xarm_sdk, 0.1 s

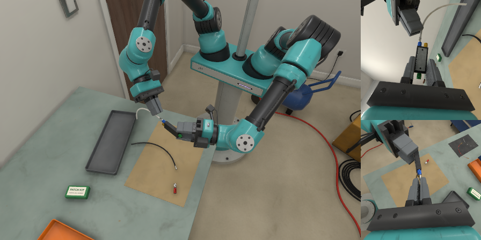R 755 -11 209, 34 72 -60, 94 -21 28, 3. L 763 92 181, 45 -89 4, 5 -2 -100, 27. Camera 1128 330 773, -53 -34 -78, -55 83 0
right.set_servo_cartesian([754.7, -10.7, 208.9, 155.3, -48.5, 96.5])
right.set_gripper_position(30)
left.set_servo_cartesian([763.4, 92.2, 180.5, -87.8, 1.9, -153.2])
left.set_gripper_position(243)

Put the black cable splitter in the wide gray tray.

right.set_servo_cartesian([755.2, -6.2, 208.9, 155.3, -48.5, 96.5])
right.set_gripper_position(0)
left.set_servo_cartesian([763.2, 91.3, 180.6, -87.8, 1.9, -153.3])
left.set_gripper_position(4)
